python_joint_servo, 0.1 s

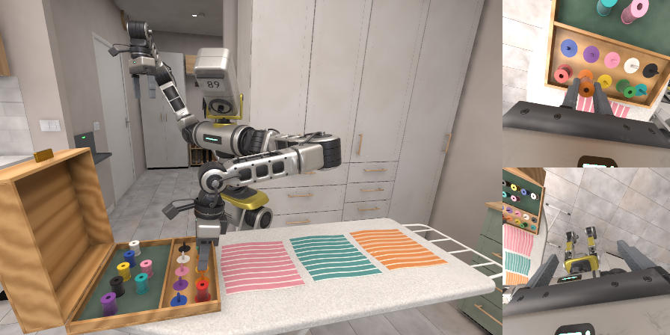R joints 163 25 -118 82 -28 109 -129, 316 -129 1338, 0 0 -100, 0 -100 0, 110. L joints 109 73 -116 106 94 -73 -3, 429 352 950, 11 -8 -99, -56 -83 0, 25. Torso joints 419. Base. Camera 708 748 1310, -72 -64 -26, -67 74 2
right.servo_j([2.840, 0.432, -2.063, 1.433, -0.497, 1.904, -2.248])
right.gripper.move(0.110)
left.servo_j([1.908, 1.269, -2.027, 1.850, 1.639, -1.279, -0.047])
left.gripper.move(0.025)
torso.move(0.419)
base.move(0.000, 0.000, 0.000)

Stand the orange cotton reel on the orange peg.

left.servo_j([1.900, 1.263, -2.028, 1.844, 1.637, -1.269, -0.047])
left.gripper.move(0.020)
